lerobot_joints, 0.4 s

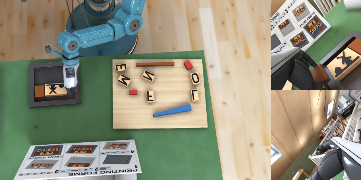R joints 68 3 -33 118 -1 -86 121, 550 -9 529, 64 77 1, 77 -64 1, 96, tips 15 -12 123, 21 106 124, 4 106 125. L joints 42 9 -34 88 -6 -96 57, 574 170 58, 0 1 -100, -86 -50 -1, 29, tips 15 -16 124, 15 -76 125, 7 -44 63. Torso joints 351. Base. Camera 906 518 1492, -29 -7 -96, -42 91 6
{"right_j1.pos": 68.4, "right_j2.pos": 3.2, "right_j3.pos": -33.4, "right_j4.pos": 117.8, "right_j5.pos": -0.9, "right_j6.pos": -85.6, "right_j7.pos": 120.7, "right_grip.pos": 100, "right_thumb_x.pos": 15.0, "right_thumb_y.pos": -12.0, "right_thumb_z.pos": 123.1, "right_index_x.pos": 21.2, "right_index_y.pos": 105.6, "right_index_z.pos": 124.2, "right_middle_x.pos": 4.1, "right_middle_y.pos": 106.3, "right_middle_z.pos": 125.3, "left_j1.pos": 42.2, "left_j2.pos": 9.2, "left_j3.pos": -33.5, "left_j4.pos": 87.8, "left_j5.pos": -5.8, "left_j6.pos": -95.5, "left_j7.pos": 57.3, "left_grip.pos": 30, "left_thumb_x.pos": 15.2, "left_thumb_y.pos": -16.0, "left_thumb_z.pos": 124.4, "left_index_x.pos": 15.1, "left_index_y.pos": -75.6, "left_index_z.pos": 125.2, "left_middle_x.pos": 6.5, "left_middle_y.pos": -44.0, "left_middle_z.pos": 63.2, "t1.pos": 350.7, "forward.pos": 0.0, "left.pos": 0.0, "turn_left.pos": 0.0}

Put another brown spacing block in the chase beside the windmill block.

{"right_j1.pos": 68.4, "right_j2.pos": 3.2, "right_j3.pos": -33.3, "right_j4.pos": 117.8, "right_j5.pos": -0.8, "right_j6.pos": -85.5, "right_j7.pos": 120.7, "right_grip.pos": 100, "right_thumb_x.pos": 15.0, "right_thumb_y.pos": -12.0, "right_thumb_z.pos": 123.1, "right_index_x.pos": 21.2, "right_index_y.pos": 105.6, "right_index_z.pos": 124.3, "right_middle_x.pos": 4.0, "right_middle_y.pos": 106.3, "right_middle_z.pos": 125.3, "left_j1.pos": 42.4, "left_j2.pos": 9.2, "left_j3.pos": -33.8, "left_j4.pos": 87.2, "left_j5.pos": -5.2, "left_j6.pos": -95.3, "left_j7.pos": 57.6, "left_grip.pos": 14, "left_thumb_x.pos": 15.2, "left_thumb_y.pos": -30.0, "left_thumb_z.pos": 122.4, "left_index_x.pos": 16.5, "left_index_y.pos": -62.0, "left_index_z.pos": 122.6, "left_middle_x.pos": 6.5, "left_middle_y.pos": -45.0, "left_middle_z.pos": 62.2, "t1.pos": 350.9, "forward.pos": 0.0, "left.pos": 0.1, "turn_left.pos": 0.0}
